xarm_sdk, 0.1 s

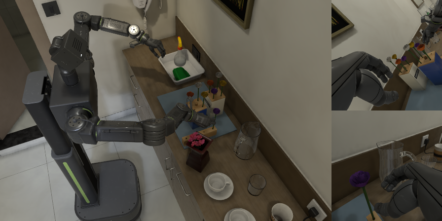R 679 -64 194, 52 46 -72, 68 -73 3, 30, tips 12 18 105, 20 61 106, 6 61 105, -8 33 56, -18 33 50. L 485 337 327, 39 -31 -87, -69 53 -50, 24, tips 12 -21 105, 20 -58 105, 5 -57 105, -8 -34 55, -18 -33 50. Base. Camera 347 -972 1394, 7 64 -76, 99 -16 -4
right.set_servo_cartesian([679.5, -64.3, 193.8, 177.6, -43.8, 44.8])
right.set_gripper_position(312)
right.move_thumb(12.5, 18.3, 104.7)
right.move_index(19.9, 60.6, 105.6)
right.move_middle(5.8, 60.5, 105.0)
right.move_ring(-8.2, 33.4, 55.6)
right.move_little(-17.5, 33.0, 49.6)
left.set_servo_cartesian([485.1, 337.4, 326.7, -150.0, -0.1, -127.8])
left.set_gripper_position(251)
left.move_thumb(12.1, -21.1, 104.8)
left.move_index(20.1, -57.5, 105.3)
left.move_middle(5.3, -57.4, 105.3)
left.move_ring(-8.3, -33.5, 55.3)
left.move_little(-18.3, -32.7, 49.7)
base.move(0.0, 0.0, 0.0)

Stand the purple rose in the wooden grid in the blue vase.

right.set_servo_cartesian([683.9, -65.9, 193.9, 177.1, -44.0, 44.4])
right.set_gripper_position(316)
right.move_thumb(12.6, 18.0, 104.8)
right.move_index(19.9, 60.8, 105.6)
right.move_middle(5.7, 60.6, 105.0)
right.move_ring(-8.3, 33.3, 55.6)
right.move_little(-18.2, 33.0, 49.0)
left.set_servo_cartesian([484.9, 337.3, 326.8, -150.1, 0.0, -127.8])
left.move_thumb(12.2, -20.9, 104.8)
left.move_index(20.4, -57.3, 105.3)
left.move_middle(5.2, -57.5, 105.2)
left.move_ring(-8.3, -33.6, 55.4)
left.move_little(-18.2, -32.7, 49.7)
base.move(0.0, -0.2, 0.0)
